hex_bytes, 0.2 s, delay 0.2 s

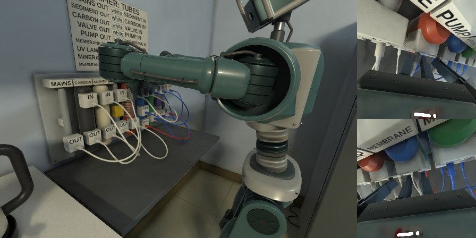R -159 149 910, -47 88 8, 53 21 82, 24. L -201 150 840, -15 82 55, 46 -44 78, 22. Base. Camera 427, 1 30 95, 100 -4 0

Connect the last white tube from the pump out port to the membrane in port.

7F28007DB800800800A208007FE7E2800800800A21800800800
